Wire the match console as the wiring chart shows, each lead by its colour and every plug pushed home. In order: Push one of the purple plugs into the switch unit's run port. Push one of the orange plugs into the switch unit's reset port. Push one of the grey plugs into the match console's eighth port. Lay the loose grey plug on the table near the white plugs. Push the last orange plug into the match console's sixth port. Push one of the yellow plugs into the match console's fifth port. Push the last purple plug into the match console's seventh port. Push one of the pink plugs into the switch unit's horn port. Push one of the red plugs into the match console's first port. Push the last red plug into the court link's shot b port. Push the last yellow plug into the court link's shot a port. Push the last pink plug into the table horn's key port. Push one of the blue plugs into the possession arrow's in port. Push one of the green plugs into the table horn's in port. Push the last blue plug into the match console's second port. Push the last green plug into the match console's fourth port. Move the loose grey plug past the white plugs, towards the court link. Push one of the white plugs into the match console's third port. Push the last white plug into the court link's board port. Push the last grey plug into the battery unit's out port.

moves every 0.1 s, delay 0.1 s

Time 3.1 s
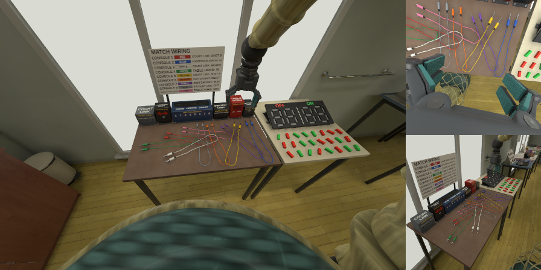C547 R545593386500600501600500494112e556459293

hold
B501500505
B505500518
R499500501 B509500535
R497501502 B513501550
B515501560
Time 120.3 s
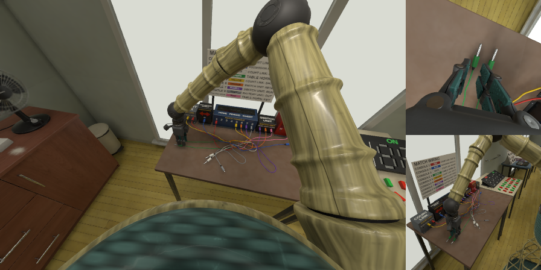C547 R469660384500600500515500599024e544517349

R500514500
R500514499
R500511499
R500508500
R500507500e501506503
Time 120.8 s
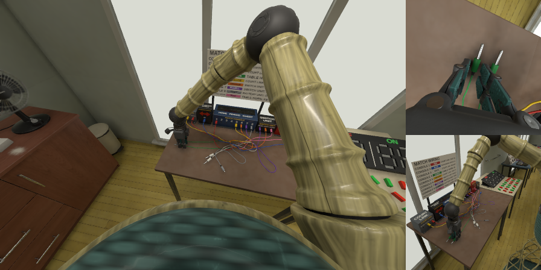C547 R469667384500600500514500599024e542521350

R500505500
R500503500
R500503499500500500475
hold
hold
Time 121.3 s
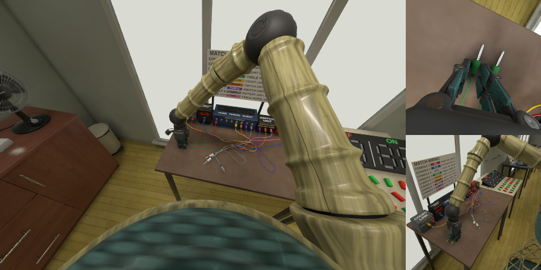C547 R469669385500600501514500599013e542522351

R500502499
hold
hold
R500489499
R502475499499501500500
R513463500500504500500
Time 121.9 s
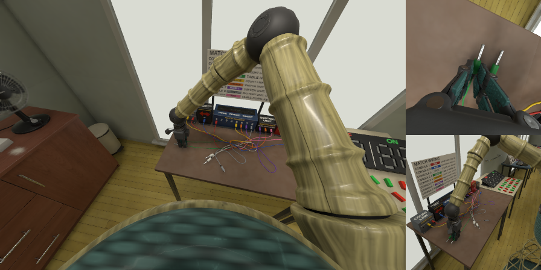C547 R469664384500600500515500599012e544519349

R527461501500508500500
R543471501499513500500e536474487
R555484501499516500500e540479488
R561493501499518499500e538482488
R563496501500519499500e536484488
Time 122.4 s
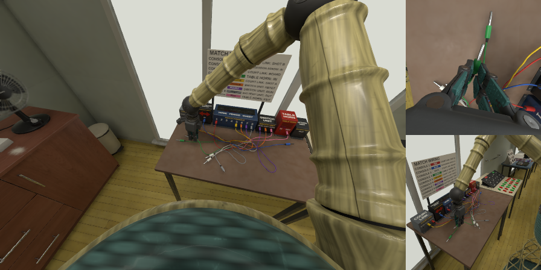C547 R493651385499600500539500592012e562504342

R562499501500519499500
R563500501500519499500
R562501501500518499500
R562500501500519499500e535492487
R562500500500519499500e536494486
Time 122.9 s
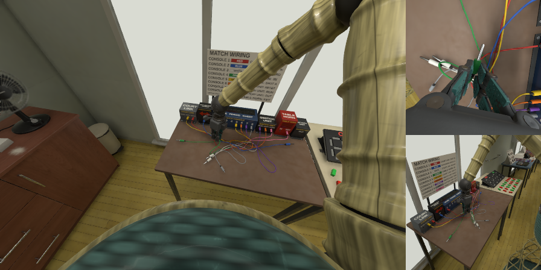C547 R528651385500600500569500572012e582498335

R562500500500519500500e532495486
R562500501500519500500e532495485
R562500501500518499500e532497485
R562501501499518499500
R562500501500519499500
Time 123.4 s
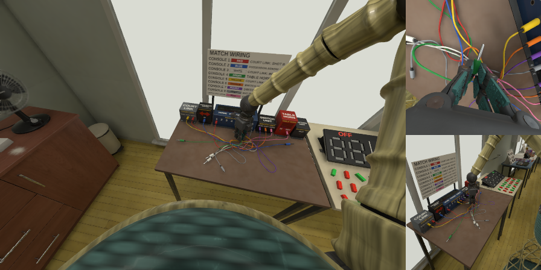C547 R562651386499600500590501543012e601496326

R562500501500519499500
R561500500500519499500e530502485
R562500501500518499500e531503484
R563500501500518499500e528504485
R562500501500519499500e527505485
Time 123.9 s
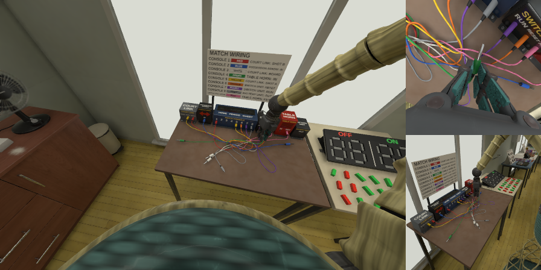C547 R597651386499600500600501509012e618497317

R560500501500519499500e525506486
R558502502500517499500e523508488
R554505503500515499500e520511492
R536512507500511499500
R517517509
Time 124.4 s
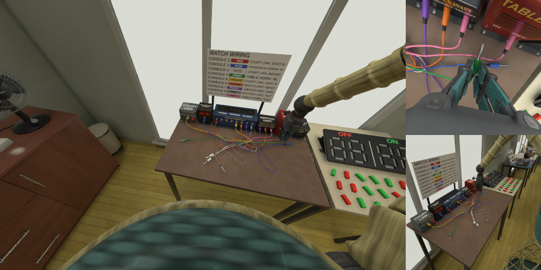C547 R626654388499600500598501479012e631503312

R505512507500501499500
hold
R499499499
hold
hold
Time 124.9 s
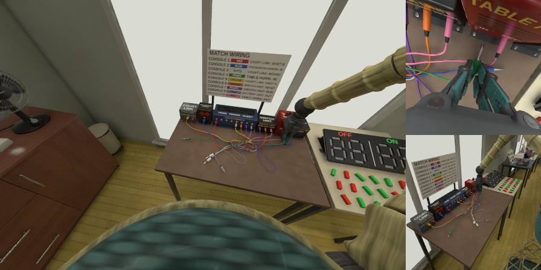C547 R628657389500600500597500478012e631506314

R497504505
R495507508
R496506510
R499503509
R501501510
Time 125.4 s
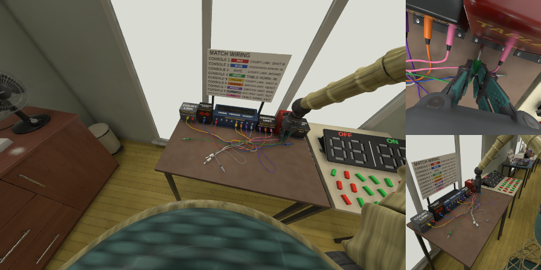C547 R626660393500600499598500478012e629509318

R502499511
R502499513
R503500516
R503500517
R503500516
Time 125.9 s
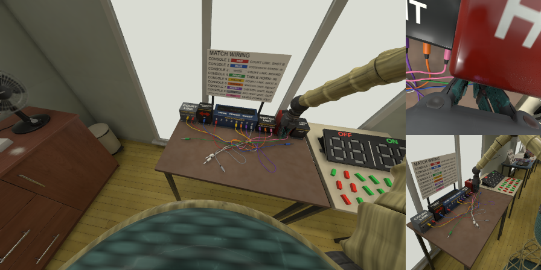C547 R628660400500600499597500478012e629513321

R502500513
Re503503500
R500500502
R499500499
R499500498
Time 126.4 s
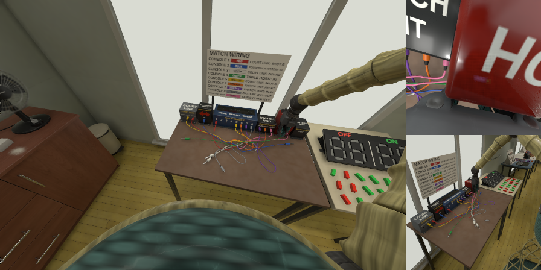C547 R628660402500600500597500477012e630514321

hold
hold
R498500499500499500514
R498500499500499500511
hold
hold
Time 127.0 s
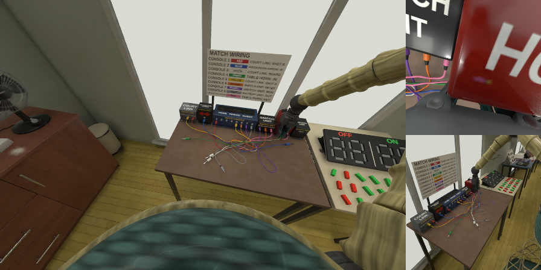C547 R628660402500600500598500478023e630514321

R500493499
R500482499500501500500
R501478496500508500500
R502483490500520500500
R503493484500530500500
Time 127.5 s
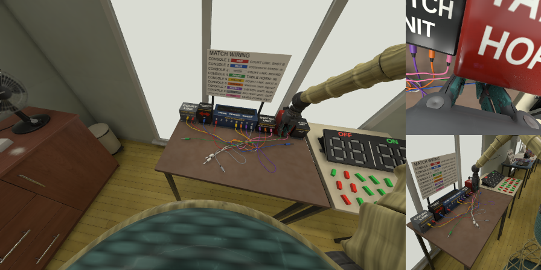C547 R629654400500600500595500469023e628507318

R505499482500535499500e485485499
R506501482500537499540e484487501
R506501483500537500540
R505501484499535500540
R505502485499533500527
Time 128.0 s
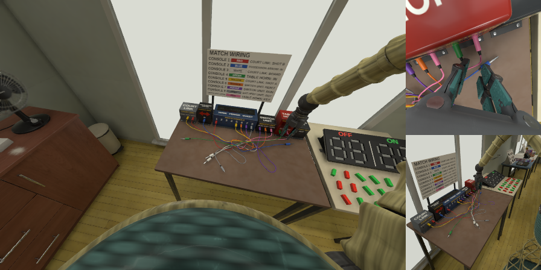C547 R632653391500600500555501416049e619500318

R504501488500528500500
R504500491500521499500
R502500495500513499500
R500500498
hold
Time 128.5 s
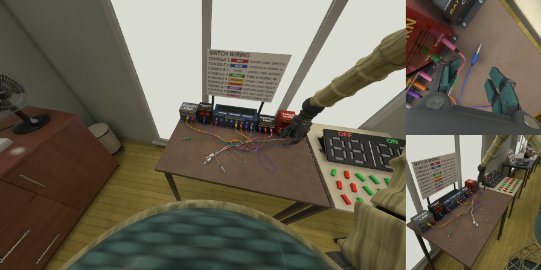C547 R634654386500600500517500402064e614497320

hold
hold
R499507498500504500460
R499514497500508500460
R500511498499506500460
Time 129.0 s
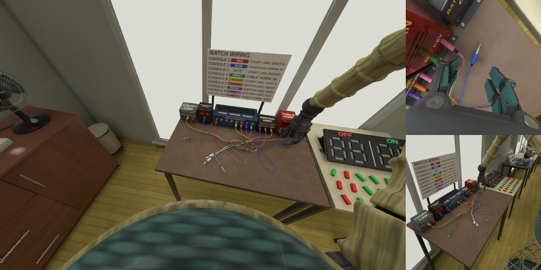C547 R634656385500600500513500401061e613499322

R500503499500503500465
hold
R499499499500500500500
hold
R500502501
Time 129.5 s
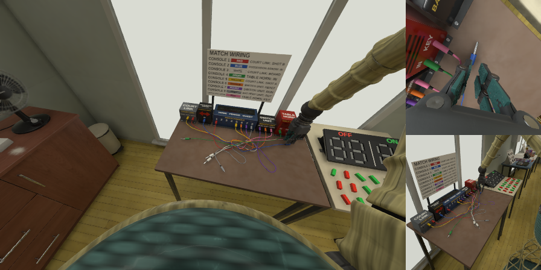C547 R634658385500600500509500400017e613500323

R500509500
R499516499
R499512500
R500505501
R499502502
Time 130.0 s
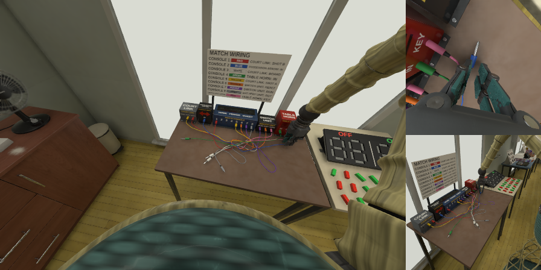C547 R634663385500600500509500400017e613503325

R499506504e504507503
R499512504
R500516502
R499512500
R499504500
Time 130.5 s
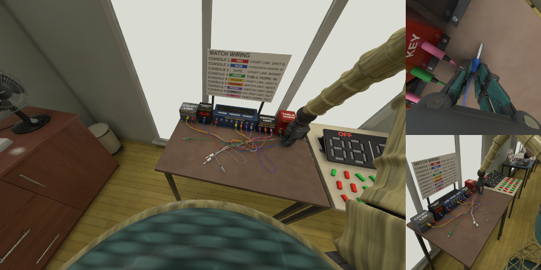C547 R634669386500600500509500400017e615508327

R499503499
hold
R499503500500500500483
hold
hold
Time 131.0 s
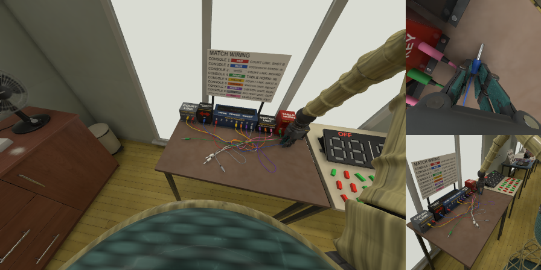C547 R634669387500600501509501400014e615508328

hold
hold
hold
R499489499
R497474500499499500500
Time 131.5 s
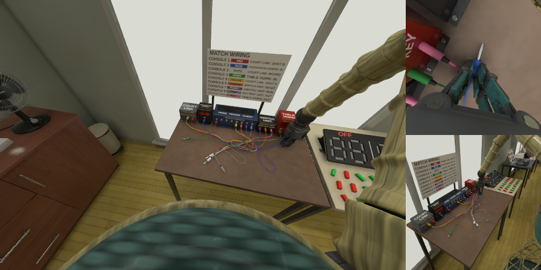C547 R634667386500600500509500400012e614507327

R486461503500495500500
R473459505500491500500
R457470508499485500500
R444484512499481500500e476487502
R439494514499479500500
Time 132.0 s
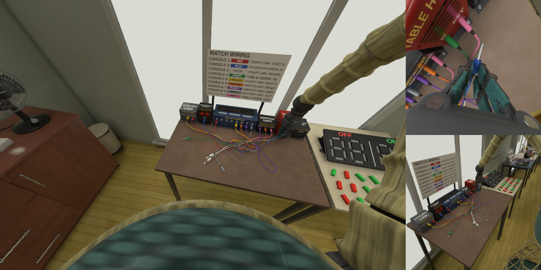C547 R616651390500600500530500405012e604494323

R437497513500478501500
R437498513500478501500
R437499513500478501500
R437501513500478501500e476503512
R438501513500479501500e477504512
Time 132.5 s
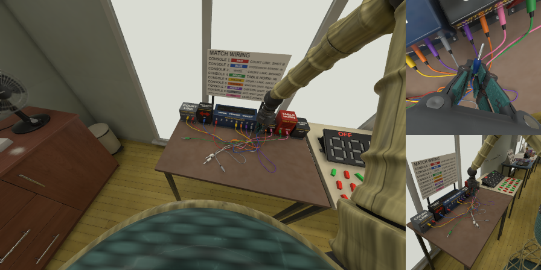C547 R582650397500600500567499426012e588494329

R437500513500479501500e476505512
R437500513500478500500e474507512
R437500513500478500500
R437501513500479501500
R440501514501479501500
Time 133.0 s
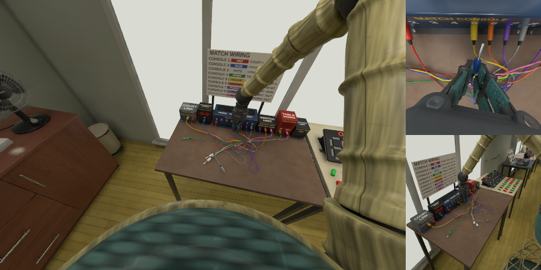C547 R547650405501600499591499459012e573498336

R446505513501481501500
R465512513500487501500
R485518513500494501500
R497513508
Re504505503
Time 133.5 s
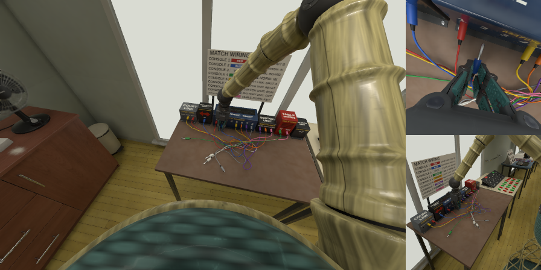C547 R531657411500600499598500478012e565506343

hold
R500499499
hold
hold
R501500500
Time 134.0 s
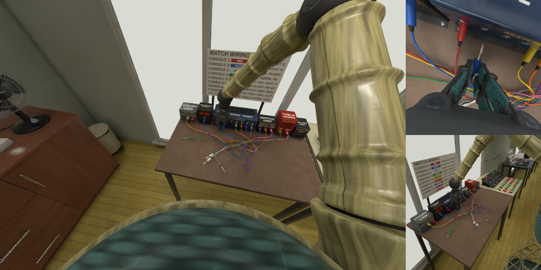C547 R531657411500600500598500478012e566506343

R501500501
hold
hold
hold
R498504503
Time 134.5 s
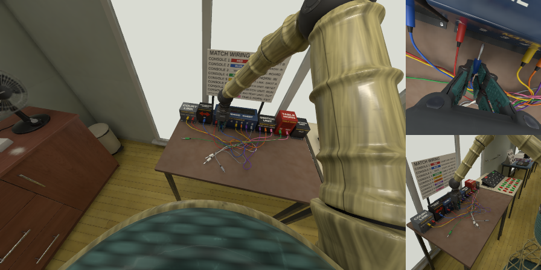C547 R531657411500600500598500478012e566507343

R496509507
R497509509
R499505508
R501500509
R502499511
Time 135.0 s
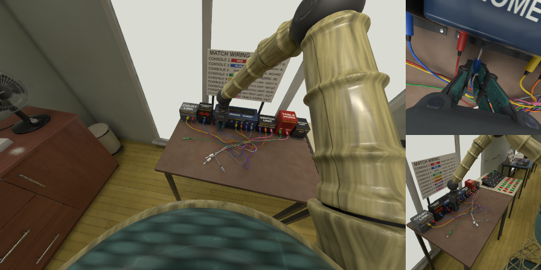C547 R530660416500600500598500478012e565511346

R503500514
R504500517
R504500517
R504500516
R503500513
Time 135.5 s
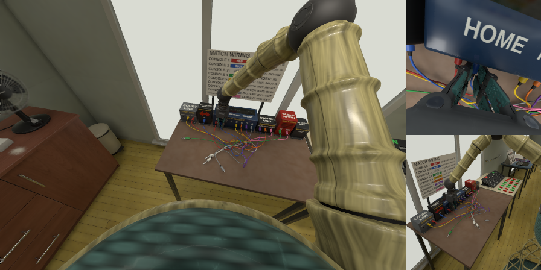C547 R532660423500600499598500478012e567516349

hold
R501500502
R500500499
R500499498
R500499498
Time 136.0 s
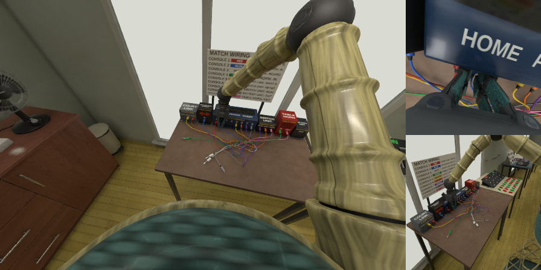C547 R532660423500600500598500478012e566515348

hold
hold
R500499498500500500514
R500499498500500500511
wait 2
R499494500
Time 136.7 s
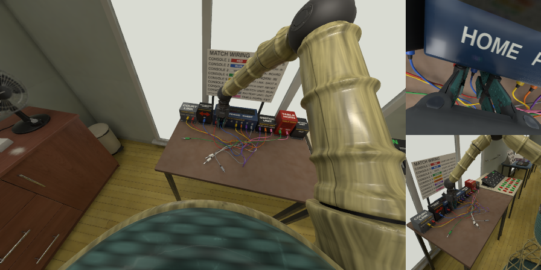C547 R532660423500600500598500478023e566515348

R498481500500499500500
R489476495500491500500e504486492
R473481487500478500500e501489494
R460490482500467500500e495494497
R454495480500462500500e492498499
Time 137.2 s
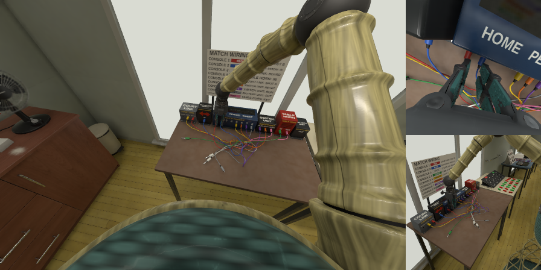C547 R524651420500600500600500501023e566510345

R452498478500460500540e491502502
R452500477500460500540e491505504
R452503478499460501538e490508505
R451505478499460501500e488511506
R453506479500461500500e487513507
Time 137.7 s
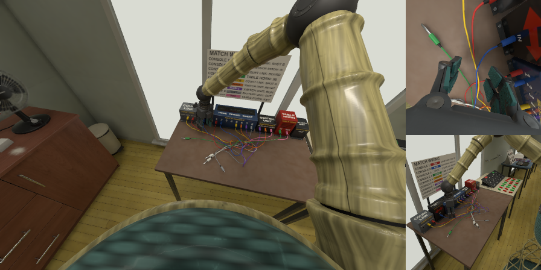C547 R498651408500600500572500570064e560512347

R455506480500463500500e487513507
R462505483499469501500
R473504488499477501500
R484503492500486501500
R493501496
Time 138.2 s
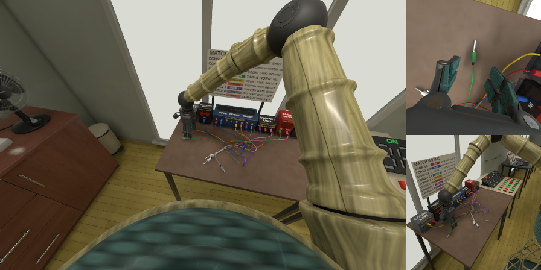C547 R478654399500600500522500598064e554518350

R498500499500499500500
hold
hold
hold
hold
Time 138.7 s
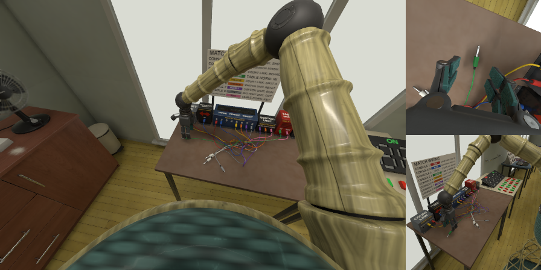C547 R477654398500600500519500598064e553518350

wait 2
R503512501500494500460
R506524503500488501500
R505528503500491501500
R503526502500496500500
R500518499
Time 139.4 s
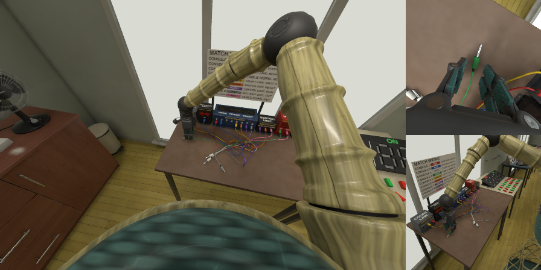C547 R479664399500600500508500600024e554526353

R499511499e499508503
R500506500
R501505500
hold
hold
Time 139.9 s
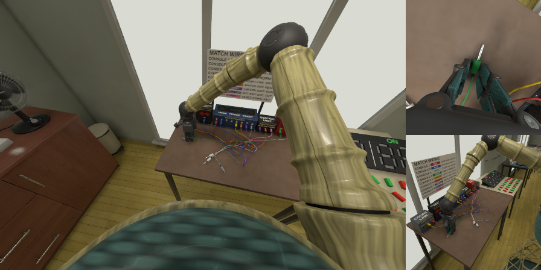C547 R479668399500600500507500600024e553528354

R500502500500500500476
hold
hold
hold
hold
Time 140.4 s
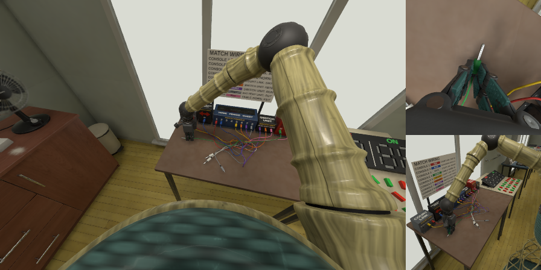C547 R479669400500600501507499600012e553528354

hold
R499490499
R501476499
R508464500500506500500
R518461500500513500500e518471487
R532469503499523500500e523473487
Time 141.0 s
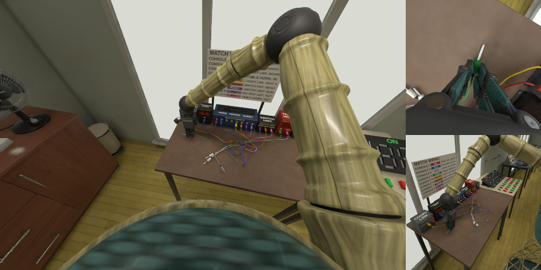C547 R483655399500600501516499599012e558518350

R543482504499531500500e522476487
R548492504499535499500e520480488
R549497503500536499500e517483489
R549499504500535499500
R549500504500535499500
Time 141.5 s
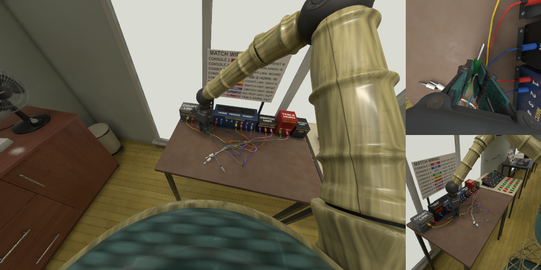C547 R508650401500600500572500569012e569507343

R549500504500535499500
R548500503500535499500
R549500504500536500500
R548500504500535500500e513492492
R547502505500533499500e512496495
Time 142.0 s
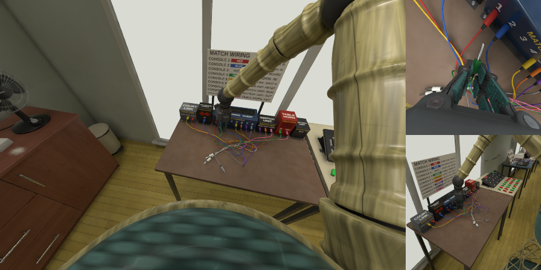C547 R535651404499600500600501508012e576501338

R542506506500530499500
R528512508500519499500
R513517509500508499500
R503512506
R500504502
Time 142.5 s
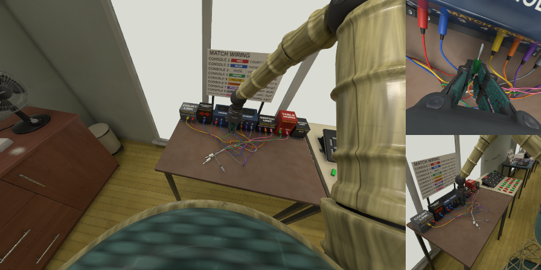C547 R548657407500600500597500478012e577504339

hold
hold
hold
R498505504
R496509507
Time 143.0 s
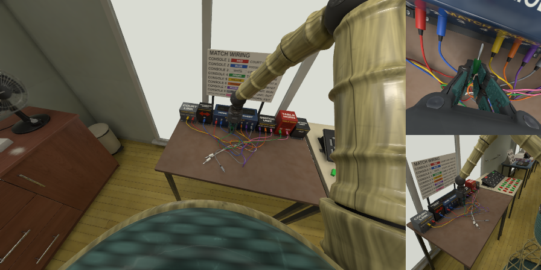C547 R548657408500600500598500478012e577505341

R497508509
R499504509
R501501510
R502500511
R503500513
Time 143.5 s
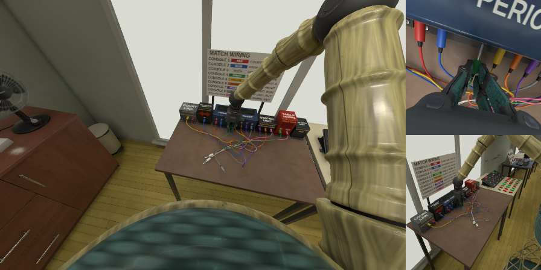C547 R548660413500600500598500478012e577509343

R503500516
R503500516
R503500517
R502500514
R501500507
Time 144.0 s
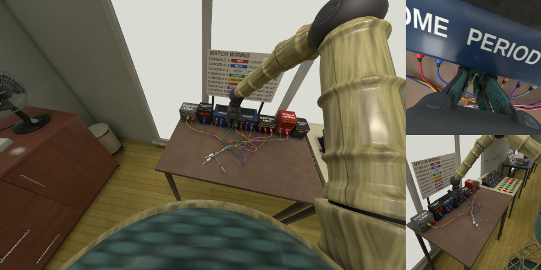C547 R549660420500600499598500478012e578513346

R500500501
R499500498
hold
hold
hold
